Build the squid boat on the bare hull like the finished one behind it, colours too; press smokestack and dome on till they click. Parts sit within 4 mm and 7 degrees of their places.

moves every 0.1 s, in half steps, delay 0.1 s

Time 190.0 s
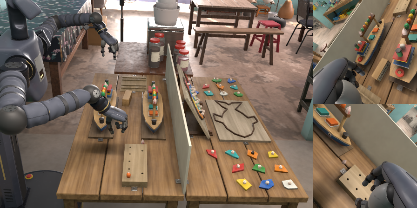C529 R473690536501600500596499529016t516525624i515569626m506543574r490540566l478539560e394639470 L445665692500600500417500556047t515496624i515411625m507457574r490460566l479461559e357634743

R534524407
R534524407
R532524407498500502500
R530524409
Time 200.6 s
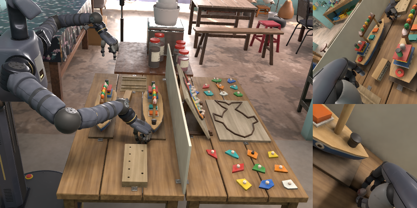C529 R499722565500600500600500502008t515530625i515563626m506543574r490540566l479539560e432654498 L445665692500600500417500556047t515496624i515411625m507457574r490460566l479461559e357634743

Rt500506500i501494500
Rt500504499i501495499
Rt501510496i502489496m500500497r500500497l501500498
R500502500t502516494i503484493
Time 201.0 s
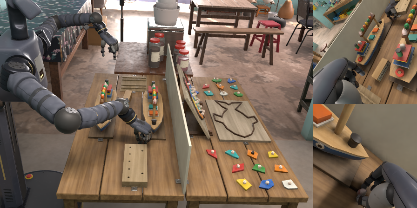C529 R499721565500600500600500502005t515532625i516560626m506543574r490540566l478539560e432654498 L445665692500600500417500556047t515496624i515411625m507457574r490460566l479461559e357634743

R500500500t502518494i503484494m500500497r500500497l501500497
R500490500t501512496i501490496m500500497r500500497l501500497
R500478500t501507498i500495498m500500497r500500497
R498460500i499494498m500500497r500500497l500500498
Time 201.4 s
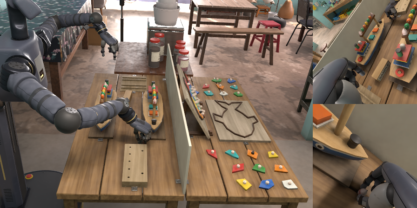C529 R499719565500600500600500502003t515533624i516560625m507543570r490540562l479539556e432653498 L445665692500600500417500556047t515496624i515411625m507457574r490460566l479461559e357634743

R494444502m500500497r500500497l500500498
R478434512m500500497l500500498e498466488
R458432525
R441438533500500498500i501491497m500500497r500501498l500501498
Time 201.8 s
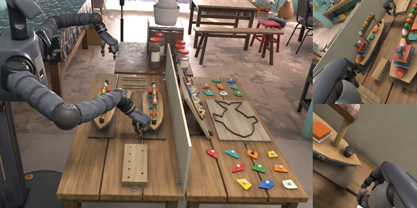C529 R496708567500600500600500502004t515533624i516560625m507544566r490540559l479539554e431649497 L445665692500600500417500556047t515496624i515411625m507457574r490460566l479461559e357634743

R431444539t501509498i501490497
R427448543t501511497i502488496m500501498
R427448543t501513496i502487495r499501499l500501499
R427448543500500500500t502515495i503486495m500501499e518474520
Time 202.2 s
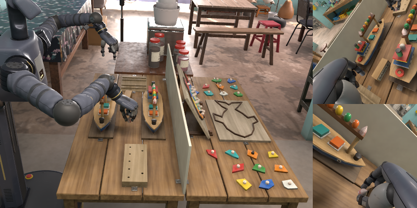C529 R479694577501600500600499502004t515533624i516559625m507544564r490541557l478540552e433644497 L445665692500600500417500556047t515496624i515411625m507457574r490460566l479461559e357634744

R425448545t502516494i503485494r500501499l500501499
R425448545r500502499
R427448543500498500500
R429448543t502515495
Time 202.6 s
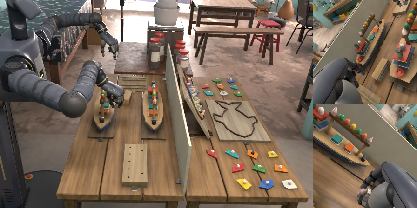C529 R464684586502600500600498502003t515534624i517559625m507545563r490542556l478541551e437640502 L445665692500600500417500556047t515496624i515411625m507457574r490460566l479461559e357634744

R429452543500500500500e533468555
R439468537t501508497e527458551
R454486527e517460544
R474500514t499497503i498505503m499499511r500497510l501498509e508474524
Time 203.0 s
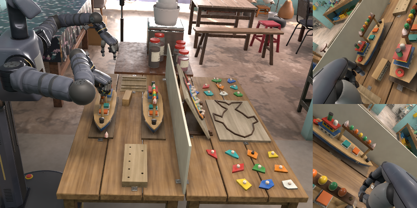C529 R450675594503600500600497503000t516541622i518551622m507545563r490543556l478541551e443633513 L445665693500600500417500556047t515496624i515411625m507457574r490460566l479461559e357634743

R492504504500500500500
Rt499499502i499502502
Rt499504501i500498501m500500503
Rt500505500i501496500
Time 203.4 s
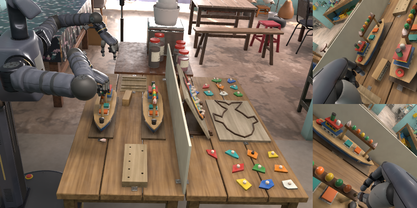C529 R448676595503600500600497503000t515539624i516556625m506544574r490540566l479539560e444629517 L445665692500600500417500556047t515496624i515411625m507457574r490460566l479461559e357634743

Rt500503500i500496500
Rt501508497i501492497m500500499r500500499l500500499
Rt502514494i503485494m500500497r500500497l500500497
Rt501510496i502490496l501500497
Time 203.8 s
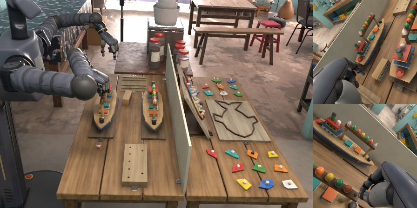C529 R448676595503600500600497503000t515542624i517552625m506543573r490540565l479539559e444629516 L445665692500600500417500556047t515496624i515411625m507457574r490460566l479461559e357634743

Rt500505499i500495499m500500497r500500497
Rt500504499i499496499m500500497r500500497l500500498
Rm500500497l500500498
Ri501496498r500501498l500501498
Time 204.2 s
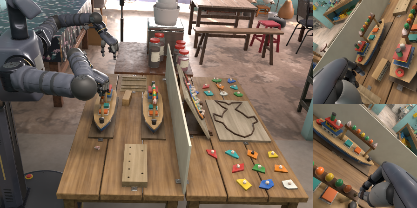C529 R448676595503600500600497503000t514541625i516552626m506543570r490540561l479540556e444629516 L445665693500600500417500556047t515496624i515411625m507457574r490460566l479461559e357634743

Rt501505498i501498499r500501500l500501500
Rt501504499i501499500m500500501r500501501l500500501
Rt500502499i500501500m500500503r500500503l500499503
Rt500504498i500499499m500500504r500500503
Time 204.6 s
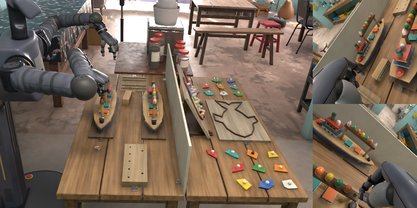C529 R448676595503600500600497503000t515540625i517551626m506543569r490541561l479540556e444629516 L445665692500600500417500556047t515496624i515411625m507457574r490460566l479461559e357634743

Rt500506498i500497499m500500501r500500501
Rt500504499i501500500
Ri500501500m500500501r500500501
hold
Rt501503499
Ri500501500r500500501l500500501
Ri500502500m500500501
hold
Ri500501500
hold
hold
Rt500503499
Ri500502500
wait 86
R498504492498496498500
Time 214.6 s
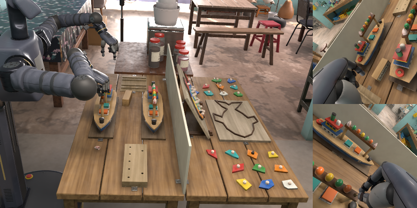C529 R448676595503600500600497503000t514539625i518550625m506543573r490541565l478539559e444629516 L445665692500600500417500556047t515496624i515411625m507457574r490460566l479461559e357634743

R500508486496490498500t500498499i499507501
R512514478492480496500t500489500i499516502r500500501l501500501
R522520474488472494500t500484500i498523502m500500501
R527524469488470494500i498519500
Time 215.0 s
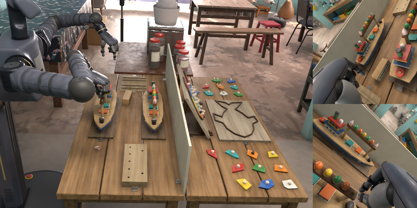C529 R450678591506600496599495514003t514533624i517558627m506543573r490540565l479539559e441631510 L445665693500600500417500556047t515496624i515411625m507457574r490460566l479461559e357634743

R531524465488468492500i499508498
R529524459486466492500t500498499
R527526453486466492500i499500499
R523526450488466492500t500501500
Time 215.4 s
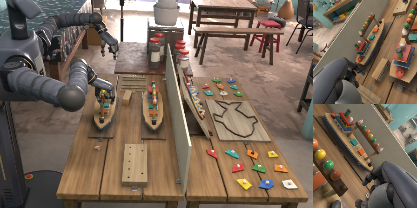C529 R456683584512599489593493535019t514523624i516571626m506543574r490541566l479539560e435633500 L445665693500600500417500556047t515496624i515411625m507457574r490460566l479461559e357634743

R519526444486468492500e439508435
R515524440486468492500e433502439
R511524438486466494500
R505526434486466494500
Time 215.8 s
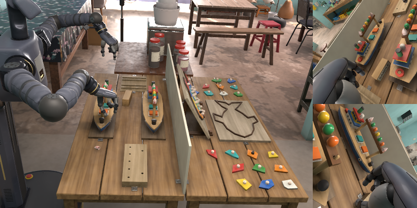C529 R461689570522596482579494561018t514524624i515571626m506543574r490541566l479539560e417636482 L445665692500600500417500556047t515496624i515411625m507457574r490460566l479461559e357634743

R497528432488466492500
R491528436488466492500
R485530442486468492500
R479542454488476494500
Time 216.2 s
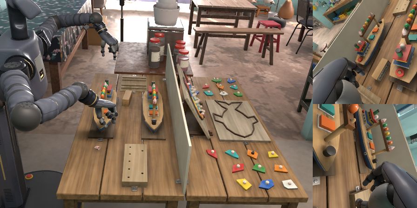C529 R460695556532592479560497580018t514524624i515571626m506543574r490541566l479539560e399638472 L445665692500600500417500556047t515496624i515411625m507457574r490460566l479461559e357634743

R475554466492482498500t501501500
R474564484
R472566499500498500500
R460552509
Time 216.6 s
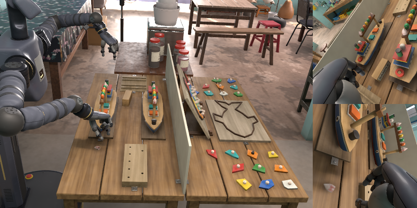C529 R455708550536591478551500586017t515525624i515571626m506543574r490541566l479539560e393641470 L445665692500600500417500556047t515496624i515411625m507457574r490460566l479461559e357634743

R452530513
R466512509
R488504502
hold
